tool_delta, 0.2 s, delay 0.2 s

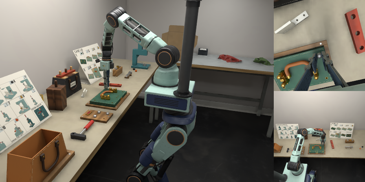R -199 569 1628, 0 100 0, 26 0 96, 18. Base. Camera 638, 1 35 94, 100 -4 0

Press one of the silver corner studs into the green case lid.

R500500515500500500482 B500500500
